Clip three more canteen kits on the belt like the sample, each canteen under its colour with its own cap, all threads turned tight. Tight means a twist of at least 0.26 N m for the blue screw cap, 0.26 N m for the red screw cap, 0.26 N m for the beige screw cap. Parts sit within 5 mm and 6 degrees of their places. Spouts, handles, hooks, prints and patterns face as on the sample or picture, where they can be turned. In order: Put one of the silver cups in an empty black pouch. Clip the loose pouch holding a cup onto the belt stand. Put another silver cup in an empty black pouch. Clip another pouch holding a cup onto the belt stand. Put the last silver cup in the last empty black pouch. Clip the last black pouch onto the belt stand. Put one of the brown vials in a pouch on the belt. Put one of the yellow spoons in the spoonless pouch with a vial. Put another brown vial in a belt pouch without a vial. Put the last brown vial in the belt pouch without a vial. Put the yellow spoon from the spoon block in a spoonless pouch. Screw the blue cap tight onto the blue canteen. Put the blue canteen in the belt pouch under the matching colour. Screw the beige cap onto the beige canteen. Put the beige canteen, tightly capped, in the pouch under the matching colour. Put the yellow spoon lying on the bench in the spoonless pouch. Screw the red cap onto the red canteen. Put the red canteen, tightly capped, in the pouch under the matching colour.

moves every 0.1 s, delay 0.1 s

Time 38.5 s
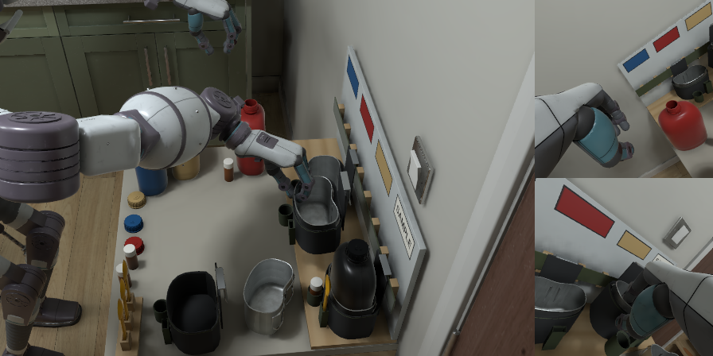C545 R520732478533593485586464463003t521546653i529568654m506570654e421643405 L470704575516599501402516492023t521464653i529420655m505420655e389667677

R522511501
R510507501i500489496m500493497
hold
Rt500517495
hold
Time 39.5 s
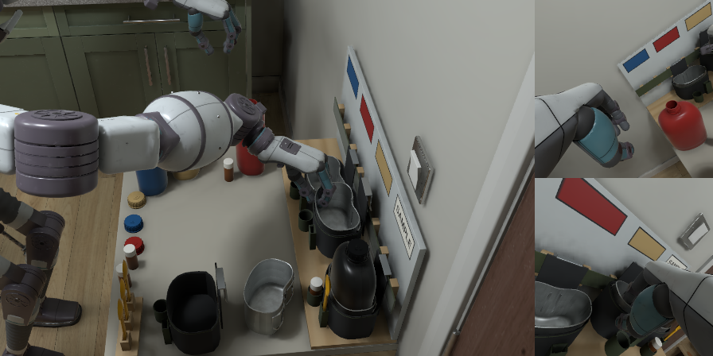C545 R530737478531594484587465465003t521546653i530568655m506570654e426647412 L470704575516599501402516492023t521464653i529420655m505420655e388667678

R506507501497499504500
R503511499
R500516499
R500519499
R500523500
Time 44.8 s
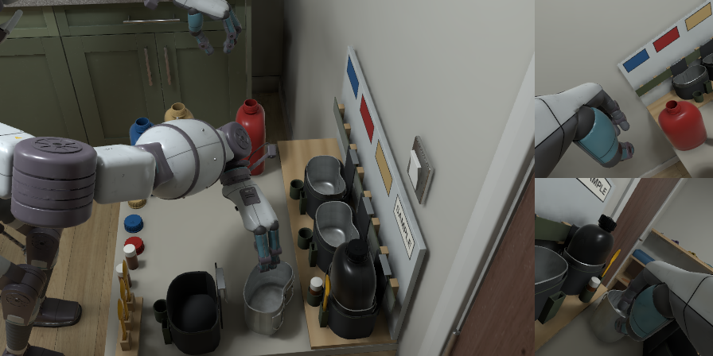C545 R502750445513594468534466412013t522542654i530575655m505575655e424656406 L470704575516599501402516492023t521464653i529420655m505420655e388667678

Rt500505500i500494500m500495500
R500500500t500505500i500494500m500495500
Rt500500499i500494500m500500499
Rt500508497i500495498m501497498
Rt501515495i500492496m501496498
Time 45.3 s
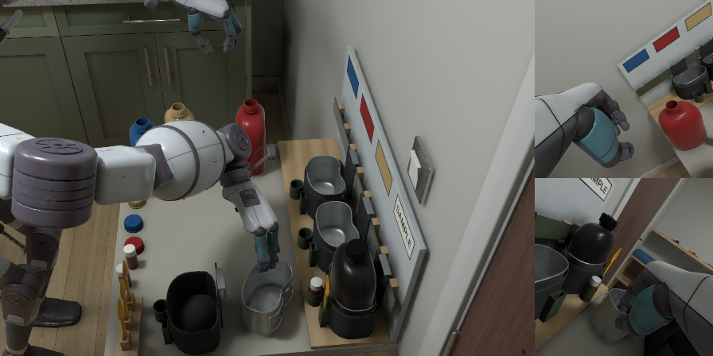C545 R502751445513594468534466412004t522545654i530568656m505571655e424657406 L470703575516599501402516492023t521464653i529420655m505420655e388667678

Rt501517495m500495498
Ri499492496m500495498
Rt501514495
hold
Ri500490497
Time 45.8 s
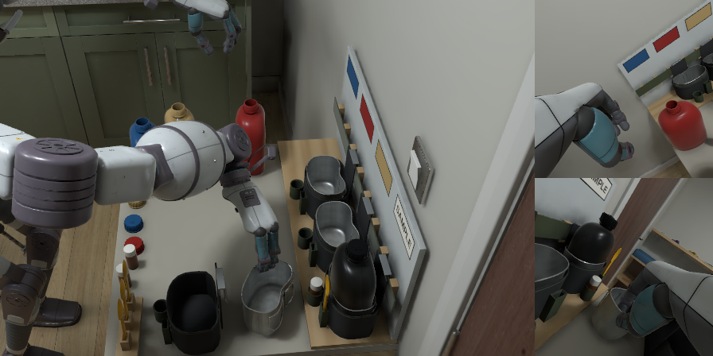C545 R502751445513594469534466412001t522548653i529569654m506570654e424657406 L470703575516599501402516492023t521464653i529420655m505420655e388667678

hold
R500495500
R500486500
R500474500
R500464500e493477497
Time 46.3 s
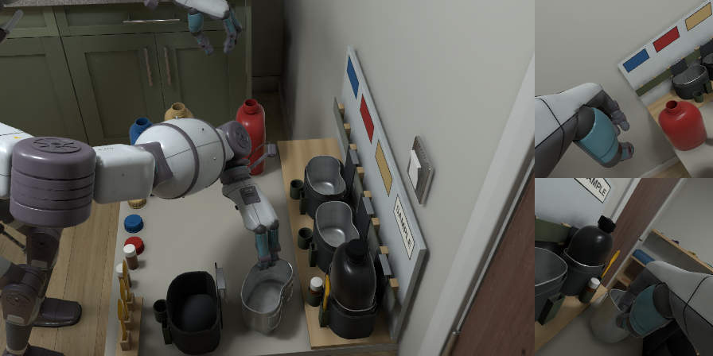C545 R502748445513594469534466412001t522548653i530568655m506570654e423656405 L470704575516599501402516492023t521464653i529420655m505420655e388667678

R500455500t501515495i500489496m500494498
R499447501t502517494i500487495
R498442500t502519493i499486494m500493497
R496440499500499500500i499486494
R489443497500496500500
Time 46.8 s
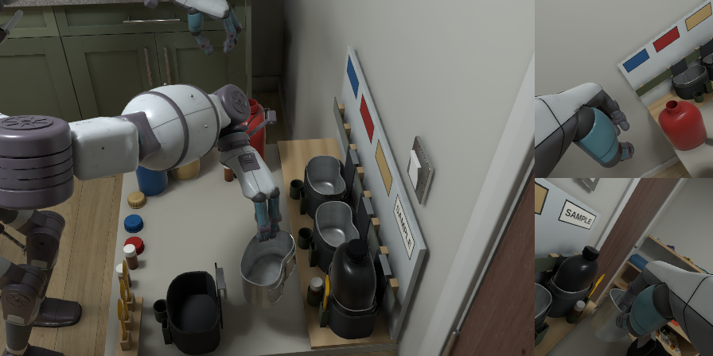C545 R502723445513594469534466412000t522548653i529568655m505570654e419643403 L470704575516599501402516492023t521464653i529420655m505420655e388667678

R478448495499493500500
R464458491499490501500
R452470488500486501500e453483460
R445483486500483500500e446492455
R442493485500482500500
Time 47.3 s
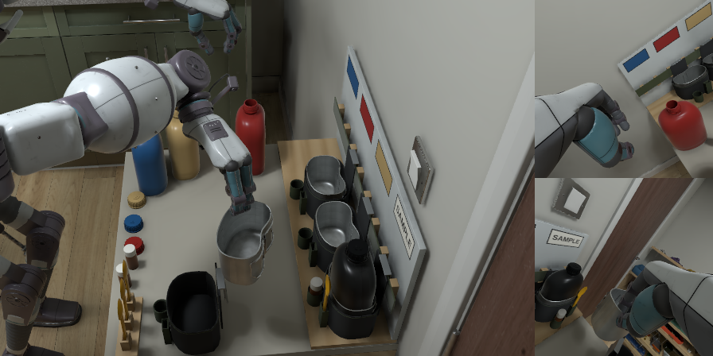C545 R487702441518594471549466420000t522548653i529568654m505570654e403631389 L470704575516599501402516492023t521464653i529420655m505420655e388667678

R441501486500482501500
R442504486500483501500
R450517488500485501500
R464534491500489500500e462541470
R480548495500494501500e484538482
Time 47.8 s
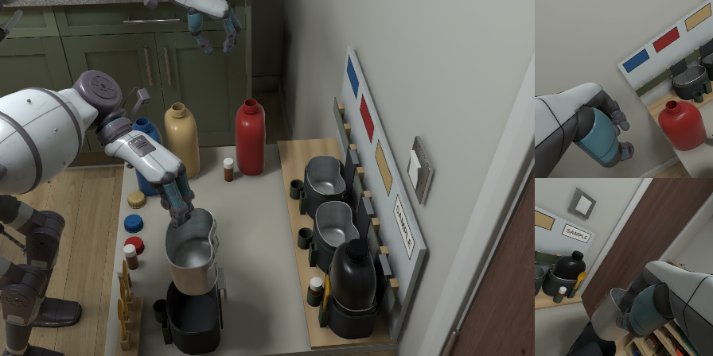C545 R460705434526594477570465437000t522548653i529568654m505569654e374639366 L470703575516599501402516492023t521464653i529420655m505420655e388667678

R493552497500498501500e502527495
R500544500e509514500
R501533501e510511502
R500519500e506506501
R499508500
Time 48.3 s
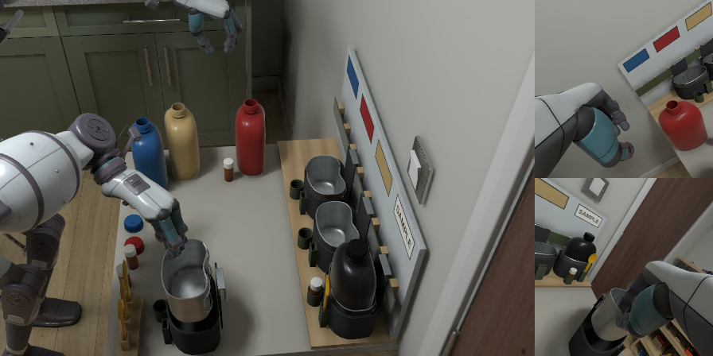C545 R457726433526594478572466440000t522548653i529568654m505569654e373651362 L471704575516599501402516492023t521464653i529420655m505420655e388667678

hold
hold
R501499500
hold
hold
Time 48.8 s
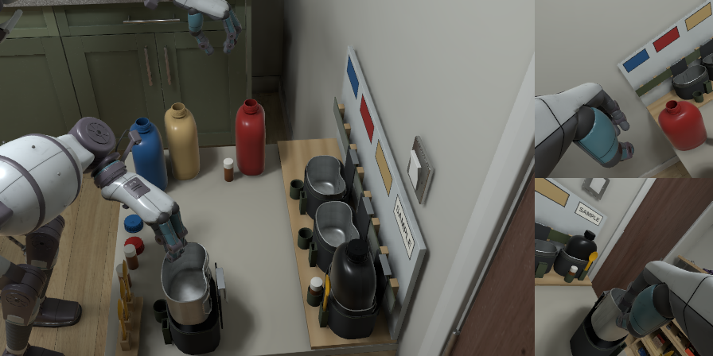C545 R457727433526594478572466440000t522548653i529568654m505569654e374652362 L470704575516599501402516492023t521464653i529420655m505420655e388667678

R500501500499498500500
R500503500498496500500
R500504500497494501500
R500505500497494501500e494508496
R500508499497495501500e496511497
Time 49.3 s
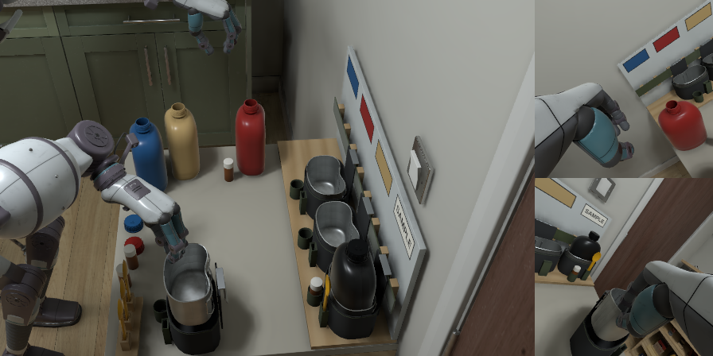C545 R457728433527594477576465445000t522548653i529568654m505569654e373652362 L470704575516599501402516492023t521464653i529420655m505420655e388667678

R499513499t501519493e499514498
R500516500
R500519500
R500524500
R500529500
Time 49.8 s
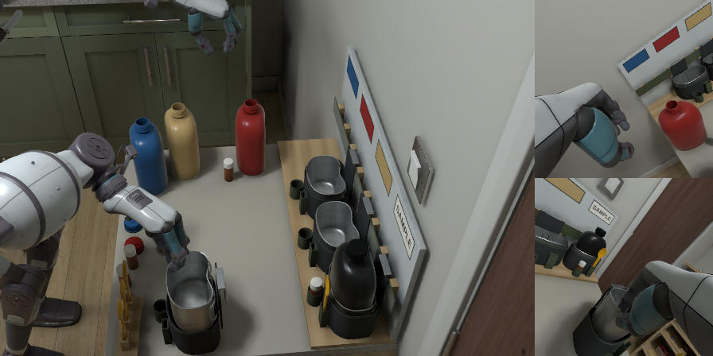C545 R457736433527593476578464448000t522548653i529568654m505569654e373658361 L470703575516599501402516492023t521464653i529420655m505420655e388667678

R499529500
R499526500
R499521500e508505503
R498515500
R499507500
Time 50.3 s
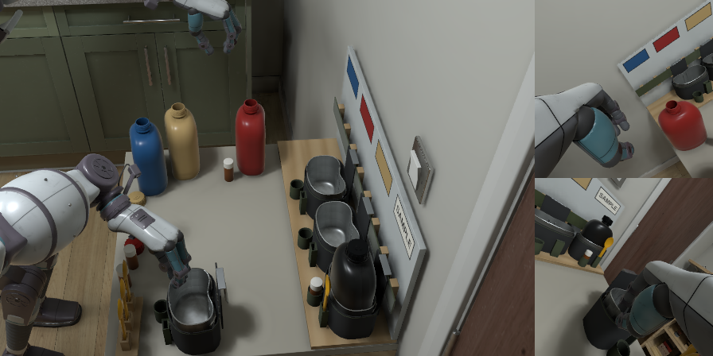C545 R457748433527593476578464448000t522548653i529568654m505570654e377663362 L470704575516599501402516492023t521464653i529420655m505420655e388667678

hold
hold
hold
hold
Rt500509497i500493497m500497498
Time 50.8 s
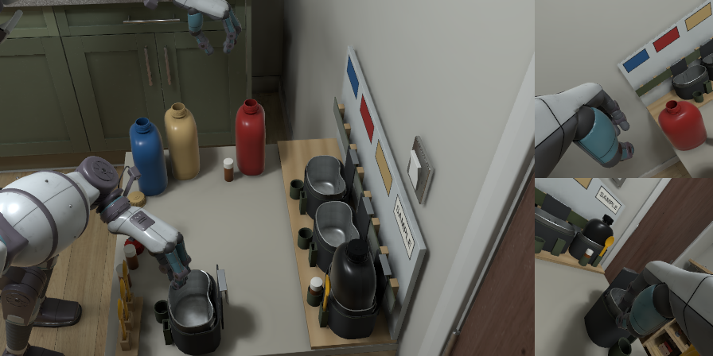C545 R457749433527593476578464448000t522549653i529568655m505570654e378663363 L470704575516599501402516492023t521464653i529420655m505420655e388667678

R500499500t500501500i500500501m500499500
Rt500499500i500501500m500501500
hold
Rt500499500i500500499
Rt500499500m500501500
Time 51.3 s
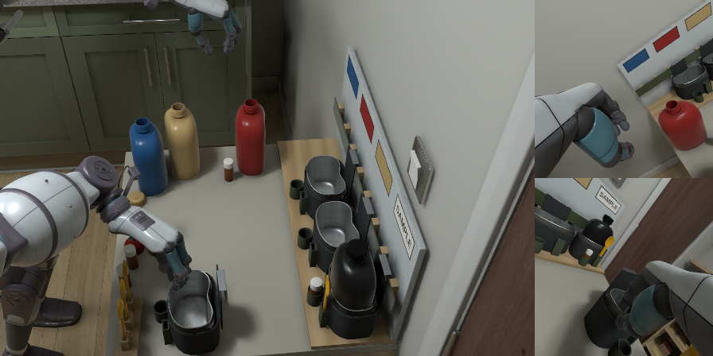C545 R457749433527593476578464448004t522547653i529571655m505572655e377663363 L470704575516599501402516492023t521464653i529420655m505420655e388667678

Rt500495500i500504500m500505500
Rt500489500i500509499m500509499
Rt500488500m500506499
Rt500493500i500504500m501503500
R500498500i500501501 L500500502
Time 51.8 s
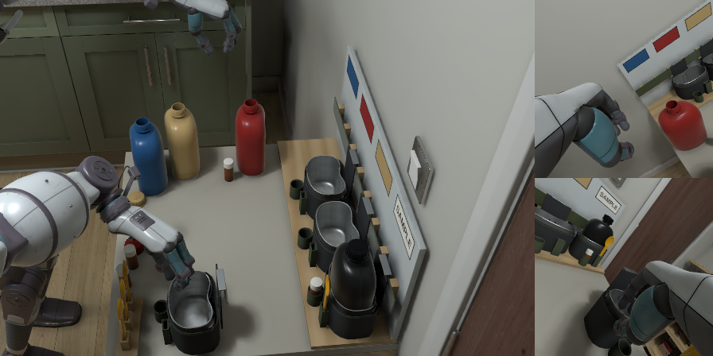C545 R457749433527593476578464448023t522536653i530579654m505579654e378663363 L470704575516599501402516492023t521464653i529420655m505420655e388667678

R499490499501498501500t500498501i500503501m500503501e487502494 L499500511
R499483498502496502500e474507488 L498500522
R498484495505492504500t500499500i500502500m500502500e460506483 L496499536
R497489492507488506500e451505482 L495498546
R496496490508486507500e447508483 L494501554500500501500
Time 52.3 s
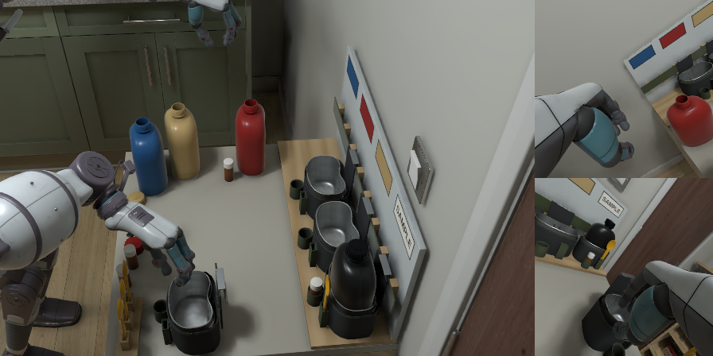C545 R456744432524595482583470453028t521534653i530582655m506582655e369664359 L469703585516599501402516492023t521464653i529420655m505420655e381667682

R497496491507486507500e451511486 L495500556
R499497493506489505500 L496499554
R499499495504492504500 L497501548
L498500536
L498500524
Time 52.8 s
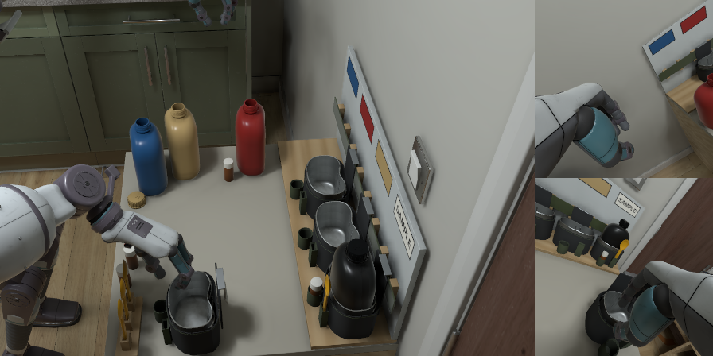C545 R455743429517598494593482467028t521534653i530582655m506582654e350668352 L466703611515599501402515492023t521464653i529420655m505420655e355669692

L499500512
L500500504
hold
hold
R500501500
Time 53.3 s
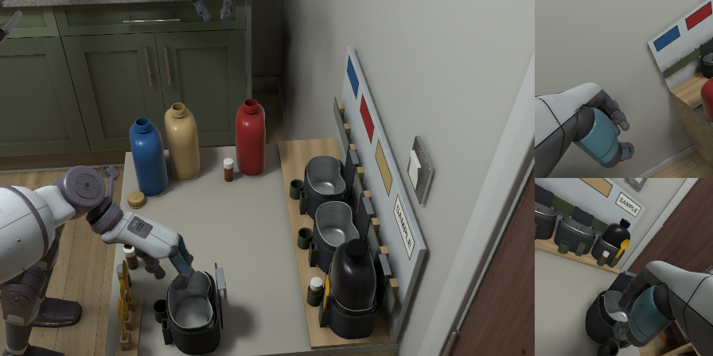C545 R455743429517598494593482468028t521534653i530582655m506582654e349668352 L466703615515599501402515492023t521464653i529420655m505420655e349669693

R500508501
R499516501
R499522501
R500522500t500502500i500497500m500498500
R500520500t500505500i500494500m500495500
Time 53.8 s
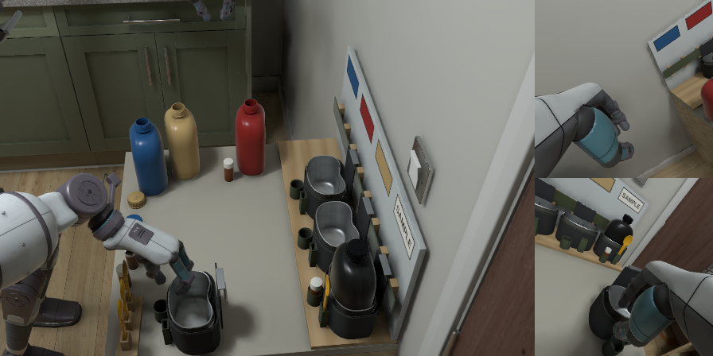C545 R455749429517598494593482467028t521534653i530582655m506582654e350669352 L466703615515599501402515492023t521464653i529420655m505420655e349669693

R500517500i500494500m500495500
R500510500t500504500i500494500m500495500
Rt500504500i500494500m500495500
Ri500494500m500495500
Rt500504500i500493499m500495500
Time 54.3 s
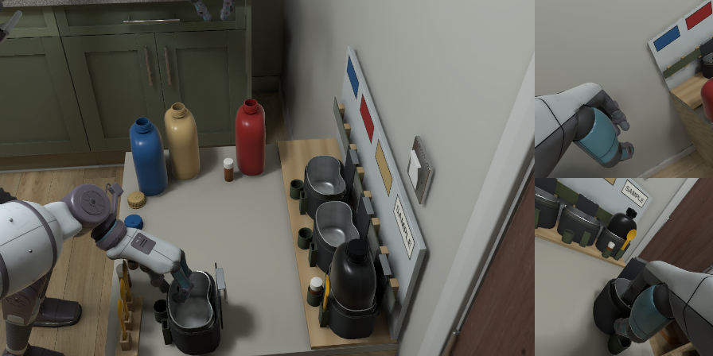C545 R455755429517598494593482467012t522540653i530572655m506574655e352670353 L466703615515599501402515492023t521464653i529420655m505420655e349669693

Rt500504500i500493499m500495500
Rt500504500m500495500
Rt500499500i501500500m500495500
Rt500503499i500498499m500499499
Rt500509497i500495498m500499498
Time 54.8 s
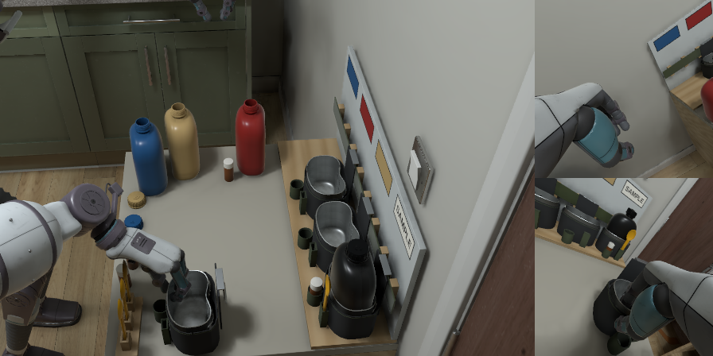C545 R455755429517598494593482468005t522542654i530567655m506568655e352670353 L466703615515599501402515492023t521464653i529420655m505420655e349669693

Rt501516495i499491497m500497498
Rt502518494i499489496m500495498
hold
Ri500489496
R500496500500500499500
R499488500499500496500
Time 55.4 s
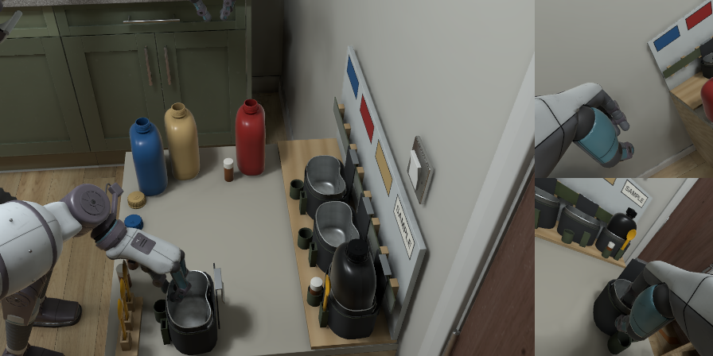C545 R455755429517598494593482467002t522544653i530566654m506568654e352670353 L466703615515599501402515492023t521464653i529420655m505420655e349669693

R500480503498500494500m501495497
R501475506497500493500i499489495
R506471514497501494500i499488495e513491502
R511466524m500493497e528486507
R516461532e539481511
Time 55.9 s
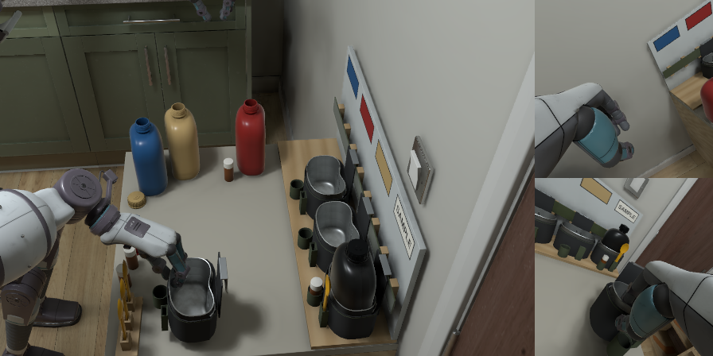C545 R456744432526596491591473467003t522545653i529566655m506569655e352669353 L465703615515599501402516492023t521464653i529420655m505420655e349669693

R518459536499500499500e544479514
R519458538e546476518
R519458539499501499500e548474521
R520459540e548473524 Le500499500
R521463542499501499500e549473528
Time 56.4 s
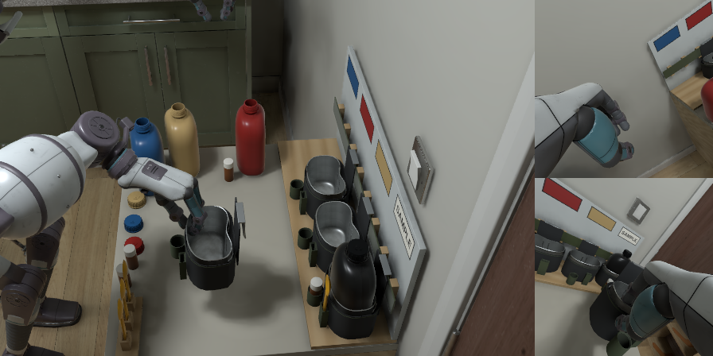C545 R465724451527596491590471467003t522545653i529566655m506569655e373659361 L465703615515599501402515492023t521464653i529420655m505420655e349669693

R523465544499500498500e549474532
R523473546e550478537
R525475548499501498500e549478538
R525481550e549480543
R525485551499501498500e547483546
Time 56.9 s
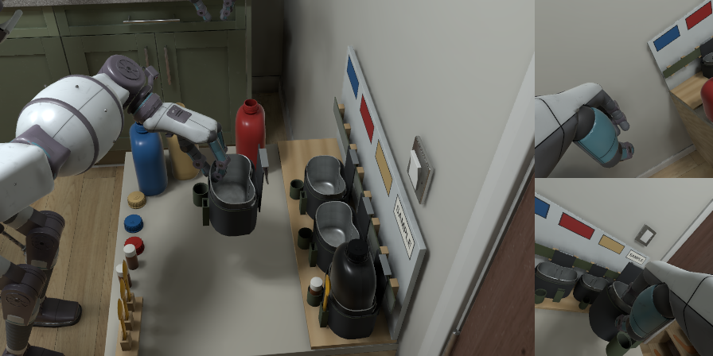C545 R476709473529595490589470466003t522545653i529566655m506569655e397647378 L466703615515599502402515492023t521464653i529420655m505420655e349669693

R526490552499501498500e545487548
R526494552e543492551
R526496553499500498500e540495552
R526498553499500497500e536496551
R526499553e533497553
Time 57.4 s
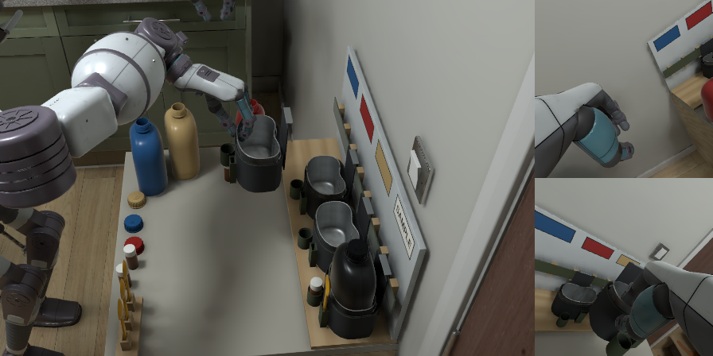C545 R488705500530595488588468465003t522545653i529566655m506569655e418641403 L466703615515599501402515492023t521464653i529420655m505420655e349669693

R527499553500501498500
R527498553500501498500
R526500553499501498500
R526499552
R526499552499500497500
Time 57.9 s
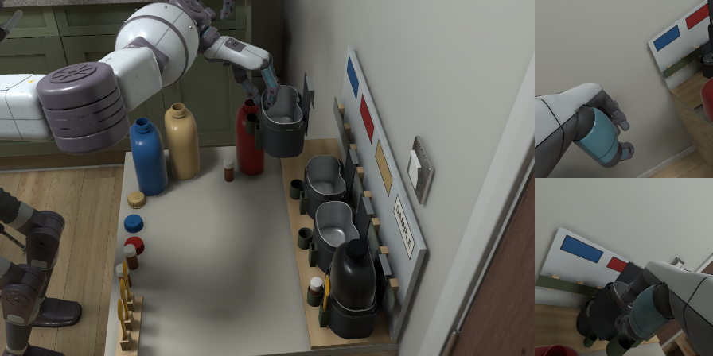C545 R500705527531594487587466464003t522545653i529566655m506569655e432641430 L466703615515599501402515492023t521464653i529420655m505420655e349669693

R527499552500500497500
R525506550
R524518546500501498500
R518534535
R511547520499500498500
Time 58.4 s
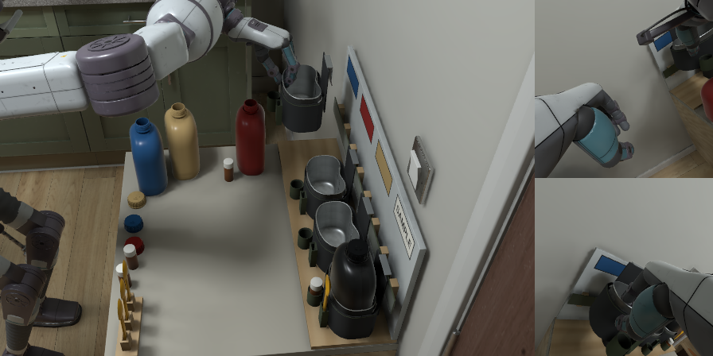C545 R512710552533593486586464463003t522545653i529566655m506569655e440645458 L465703615515599501402515492023t521464653i529420655m505420655e349669693

R507553507
R506552500 L500499499
R509541499
R512528500
R511513501
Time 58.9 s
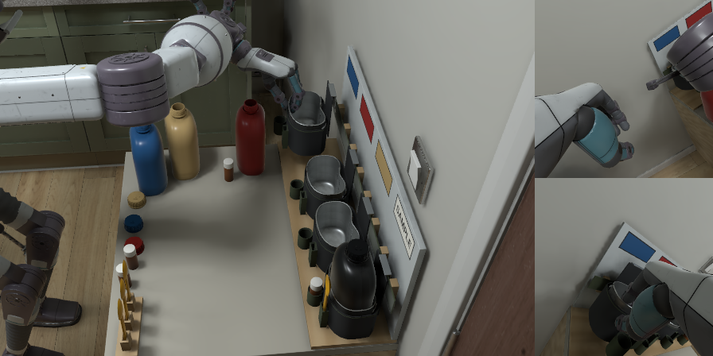C545 R517733556534593485585463463003t522545653i529566655m506569655e442659467 L466703615515599501402515492023t521464653i529420655m505420655e349669693

R506505501
R501500500
hold
Rt501515495m500493496
hold
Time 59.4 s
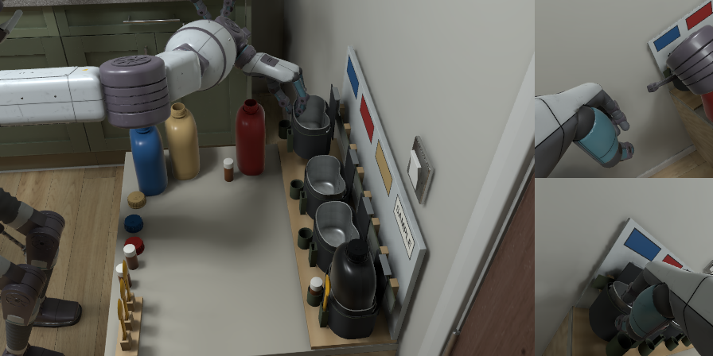C545 R519736556534593486585463463003t522545653i529566655m506569655e443661469 L466703615515599501402515492023t521464653i529420655m505420655e349669693

hold
hold
hold
R508501499500499502500
R515504498500498503500
R515509498500498503500
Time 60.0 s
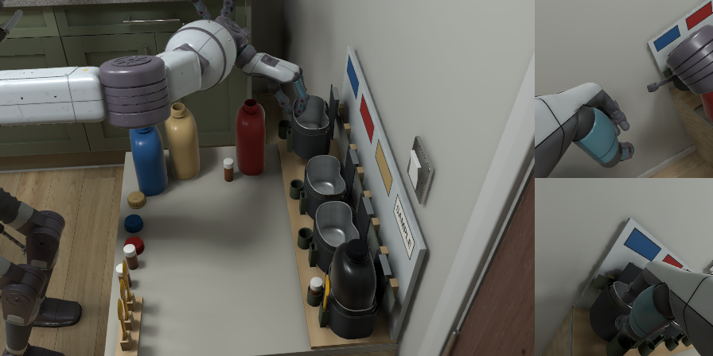C545 R520736556533593486586464464003t522544653i529566655m505568654e443661469 L466703615515599501402515492023t521464653i529420655m505420655e349669693

R507513499
R502516500
R500518500500500500500
R499521500
R498524500
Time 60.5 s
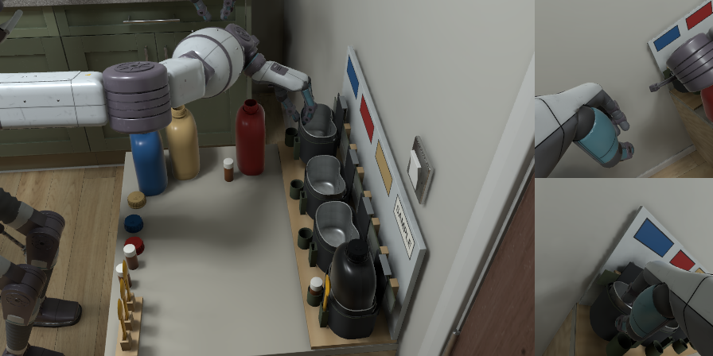C545 R524743556530594486588467465003t521544653i529566654m505568654e443665469 L466703615515599501402515492023t521464653i529420655m505420655e349669693

R497522500
R496515500
R497506500
hold
R499500500
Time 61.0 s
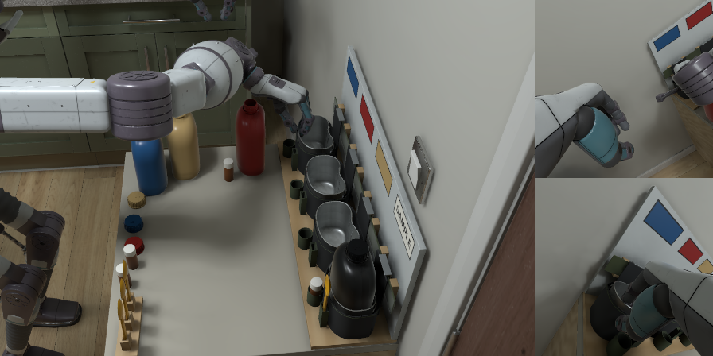C545 R523752556530594486588467465003t521544653i529566654m505568654e443670470 L466703615515599501402515492023t521464653i529420655m505420655e349669693

hold
hold
hold
R499500501
R499500502
hold
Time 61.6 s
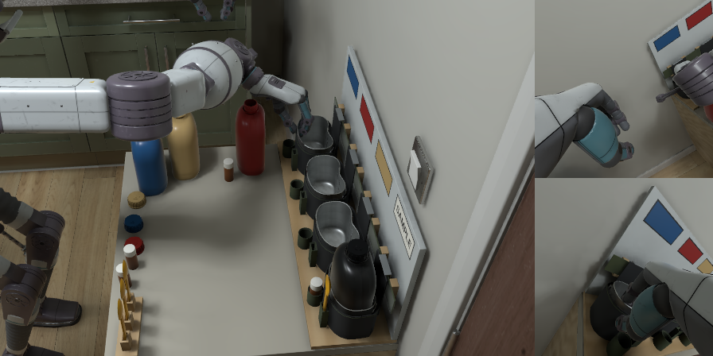C545 R522752556530594486588467465003t521544653i529566654m505568654e443670470 L466703615515599501402515492023t521464653i529420655m505420655e349669693

hold
hold
R500500500500501500500t501512497i500491497m501495498
R500499500t500504499i500497499m500498499
Rt500499500i500501500m499500500
Rm500501500
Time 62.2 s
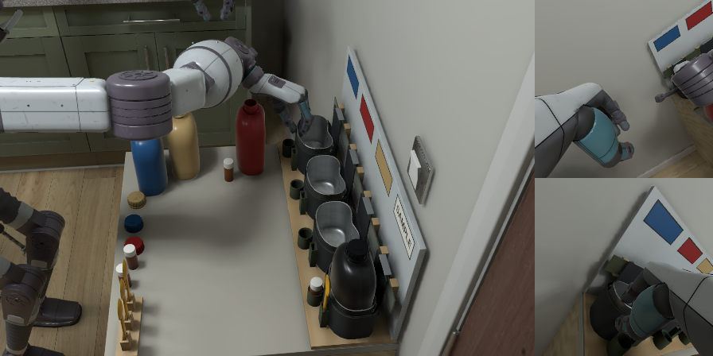C545 R522752556530594486587467464004t521544653i530567655m505569655e443671471 L466703615515599501402515492023t521464653i529420655m505420655e349669693

Ri500501500
Rt500499500m500501500
Rt500497499i500503499m500503499
Rt500493500i500509499m500509499
Rt500492500i500511500m500509500
Rt500495501
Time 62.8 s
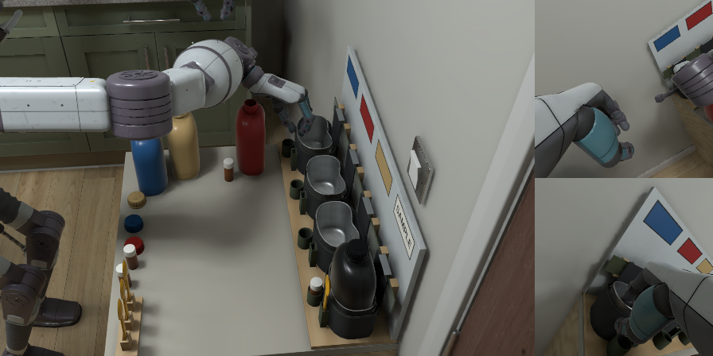C545 R522752556530594486587467464013t521539652i530572654m505574654e443670471 L466703615515599501402515492023t521464653i529420655m505420655e349669693

R500498500t500499500
R500490499t501502500
R499480495501499500500
R499471483503499500500
R497469469506499501500
